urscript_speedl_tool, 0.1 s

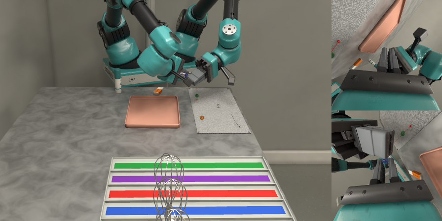R 65 454 1357, 55 46 70, -37 88 -29, 13. L 104 465 1323, -73 46 -51, -17 -84 -52, 3. Camera 559, 0 41 91, 100 -1 0

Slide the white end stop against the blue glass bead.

speedl(in_tool([0.000, 0.000, 0.000, 0.00, 0.00, 0.00]), a=5) # right
rq_move(254) # right
speedl(in_tool([-0.019, 0.001, -0.006, -0.14, 0.13, 0.31]), a=5) # left
rq_move(255) # left
